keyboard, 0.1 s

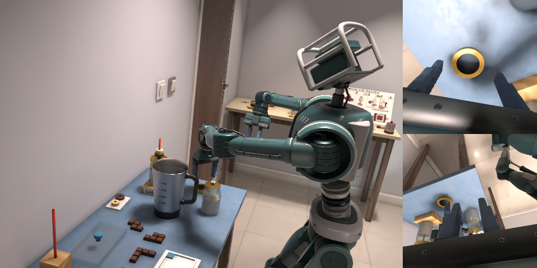R 283 532 1500, -18 91 -37, 90 0 -44, 30. L 76 669 1381, -1 100 -1, -82 -1 -57, 88. Base. Camera 745, 3 33 94, 100 -10 0

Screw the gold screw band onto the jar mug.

L> a1 f13 w2 x1
